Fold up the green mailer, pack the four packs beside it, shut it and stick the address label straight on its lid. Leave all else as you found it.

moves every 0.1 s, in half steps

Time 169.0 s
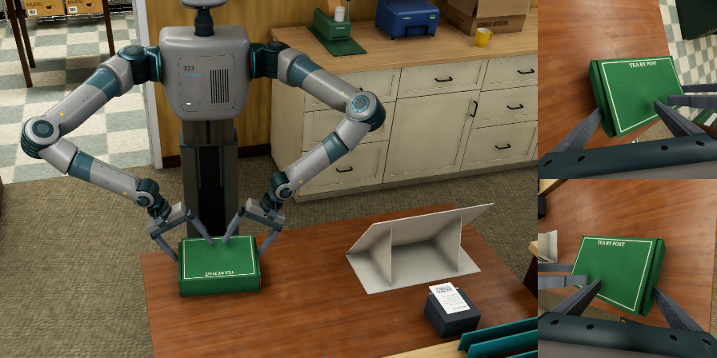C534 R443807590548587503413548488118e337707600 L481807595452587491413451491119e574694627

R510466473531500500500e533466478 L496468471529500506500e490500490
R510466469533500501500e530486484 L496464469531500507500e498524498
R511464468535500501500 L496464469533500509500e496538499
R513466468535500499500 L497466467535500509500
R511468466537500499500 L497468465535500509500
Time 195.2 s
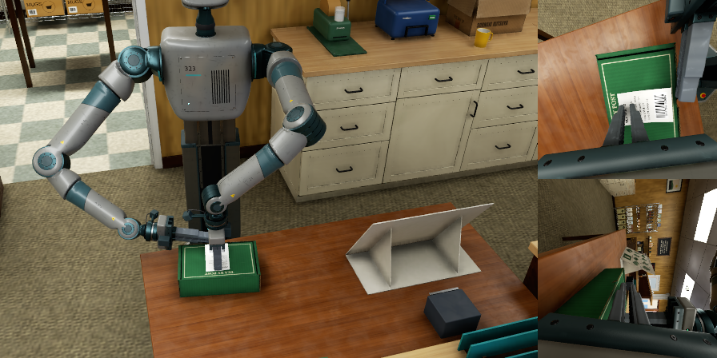C534 R456804606599511499511403480008e323754637 L463812577500600500487500599012e527694603

R448456582
R411450565500500500503 L501502504
R379450539e409418550 L501490508
R372456521500498500520 L499476518
R388464510 L496474544
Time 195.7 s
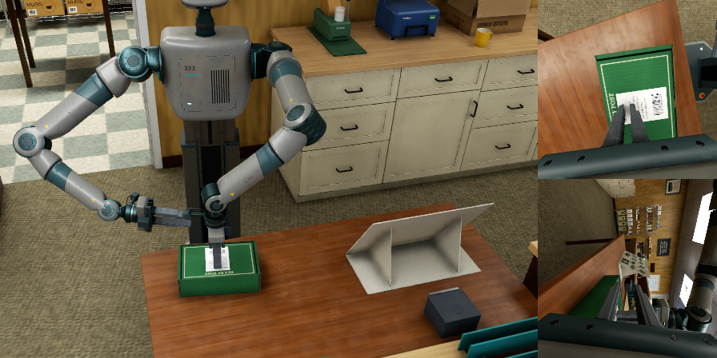C534 R435795616599512499512403480031e307742648 L463810578500600500487500599012e527693603

R416472505500498498520 L496480566
R452482505 L494498578
R479490502500500498509 L495510570500500500509
L497522546
L500526524502500500512
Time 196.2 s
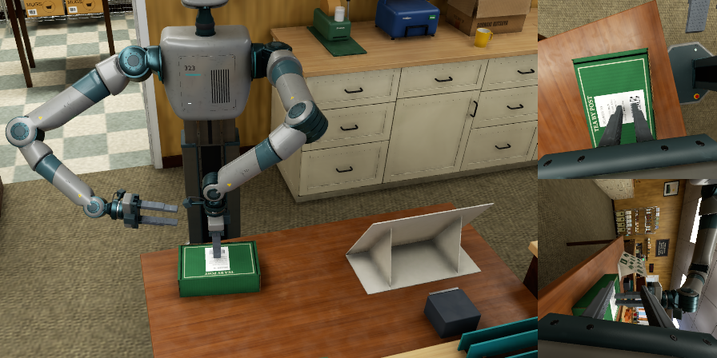C534 R427792616599511499511403480060e301735652 L461811591500600500487500599026e529691603

L500520510e500526500
Re501500496 Le500518502
L501506504500500500500
hold
R502500502
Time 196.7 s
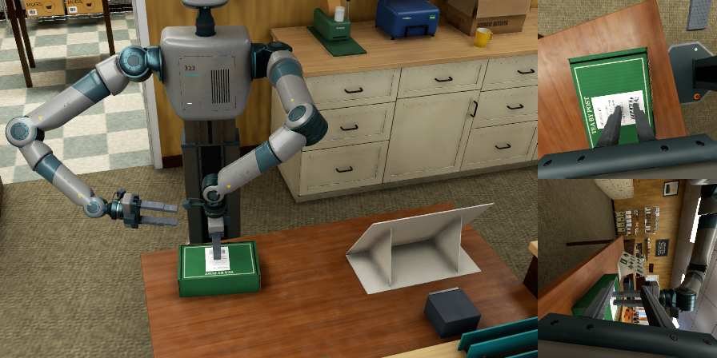C534 R427792616599511499511403480060e301735651 L461812591500600499487501599026e529694603

hold
hold
L502484502
L506460503
L526428505
L549406509500500500503
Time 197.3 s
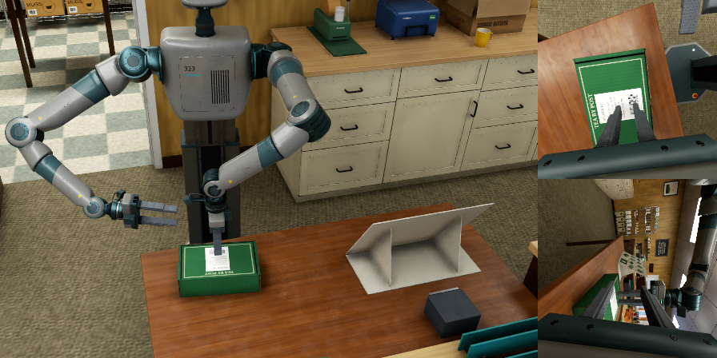C534 R427793616599511499511403480060e301735652 L463805591500600500487500599026e531690604

L573402512
L583408513500500500510e582428529
L577426512e572440530
L559444509502500500514e552456524
L535468507
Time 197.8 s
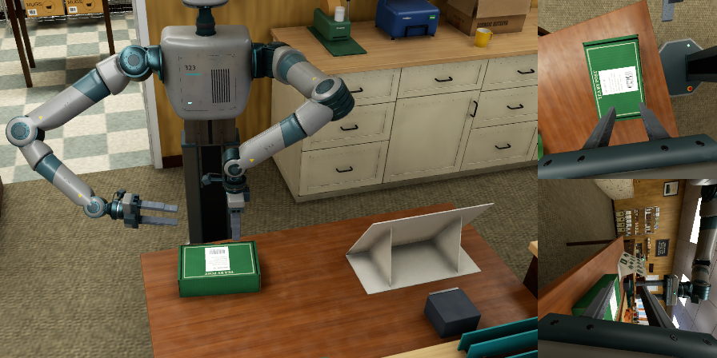C534 R427792616599511499511403480060e301735652 L477789593500600500487500599053e546676610

L518484503502500498507
hold
hold
L502498502500500500500
hold
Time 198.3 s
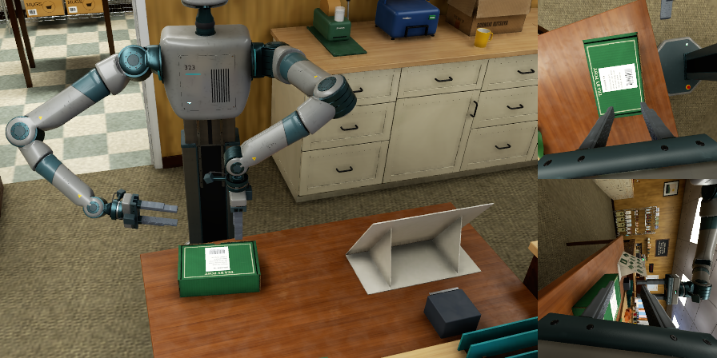C534 R427792616599511499511403480060e301735652 L479788593500600500487500599060e548674610

hold
hold
hold
hold
hold
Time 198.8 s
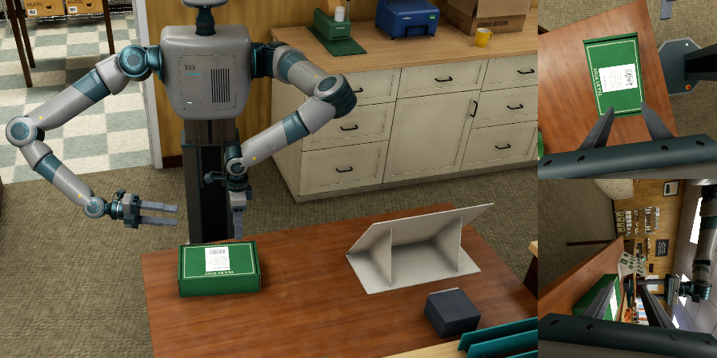C534 R427792616599511499511403480060e301735652 L479788593500600500487500599060e548674610

hold
hold
hold
hold
hold
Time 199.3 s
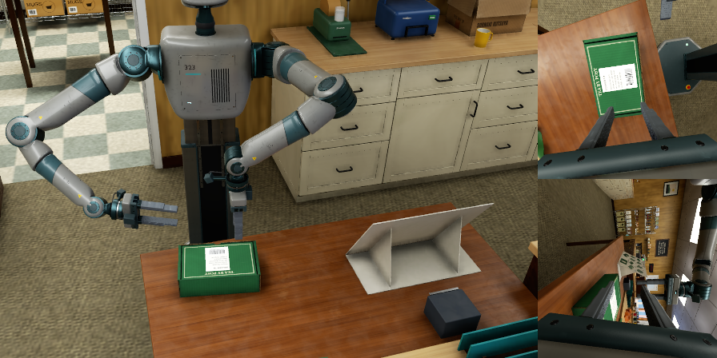C534 R427792616599511499511403480060e301735652 L479788593500600500487500599060e548674610

done
